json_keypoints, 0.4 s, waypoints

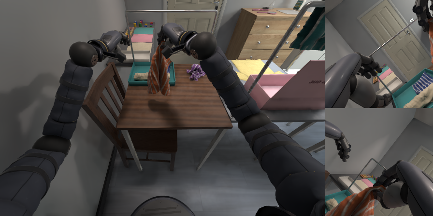R 675 -43 1130, 63 30 -71, 64 32 70, 0, tips 15 43 122, 20 57 124, 4 58 124, -13 59 121, -28 56 109. L 705 118 1100, 65 -21 -73, -69 25 -68, 50, tips 15 -14 124, 21 -79 125, 3 -80 125, -13 -80 122, -27 -83 109. Base. Head -4 48. Camera 129 -6 1346, 67 -5 -74, -7 -100 0
{"right": {"points": [598.9, -78.7, 1215.5, 668.7, -45.9, 1123.0, 681.4, -39.6, 1137.0], "thumb": [15.4, 43.1, 121.9], "index": [20.3, 56.8, 124.4], "middle": [4.2, 58.1, 123.9], "ring": [-12.6, 59.3, 120.9], "little": [-27.7, 56.5, 109.2]}, "left": {"points": [627.2, 143.4, 1187.9, 680.4, 126.5, 1076.0, 728.9, 109.1, 1123.7], "thumb": [15.1, -14.2, 124.1], "index": [21.4, -79.3, 125.3], "middle": [3.5, -79.6, 125.4], "ring": [-12.9, -80.0, 121.6], "little": [-27.2, -82.5, 109.5]}, "base": [0.0, 0.0, 0.000], "head": [-0.071, 0.838]}

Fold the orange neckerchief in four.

{"right": {"points": [551.6, -79.3, 1209.2, 609.4, -43.0, 1110.0, 622.3, -34.5, 1122.6], "thumb": [16.3, 47.6, 120.4], "index": [20.9, 53.5, 123.1], "middle": [4.2, 57.8, 123.8], "ring": [-12.4, 58.9, 120.9], "little": [-27.8, 57.8, 109.2]}, "left": {"points": [615.3, 147.0, 1171.8, 655.9, 129.0, 1054.6, 708.2, 104.8, 1099.0], "thumb": [15.0, -13.4, 124.1], "index": [21.4, -80.6, 125.3], "middle": [4.5, -80.6, 125.4], "ring": [-12.8, -81.3, 121.6], "little": [-27.2, -82.7, 109.5]}, "base": [0.1, 0.0, 0.000]}
